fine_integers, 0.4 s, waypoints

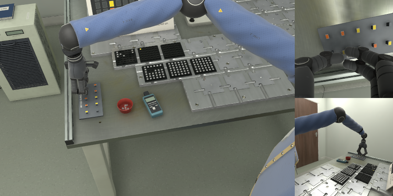R 956 100 40, 0 0 -100, -50 86 0, 0, tips 0 -11 159, 15 10 161, -15 9 160. Base. Camera 195 644 1046, 39 -50 -77, -82 -58 -3
95605,9979,4016,8202,-30301,-67,0,0,-1132,15881,1517,1044,16080,-1517,894,15978,0,0,0

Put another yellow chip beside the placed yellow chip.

94667,4416,5874,4811,-30981,-9,0,0,-963,15793,1517,828,15953,-1517,878,15984,2,4,4
